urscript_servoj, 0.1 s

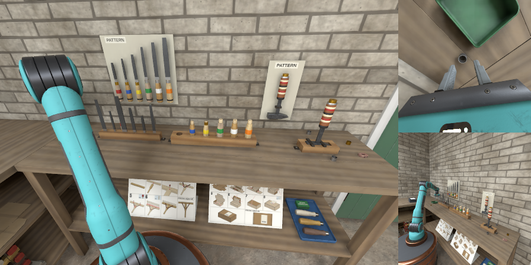R joints -20 20 87 0 73 -16, 800 271 58, 0 0 -100, -59 81 0, 42. Camera -296 -140 507, 83 -26 -49, -31 -95 -1
servoj([-0.3523, 0.3498, 1.5178, -0.0025, 1.2717, -0.2770])
rq_move(157)

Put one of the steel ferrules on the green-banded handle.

servoj([-0.3453, 0.3515, 1.5469, -0.0026, 1.2410, -0.2840])
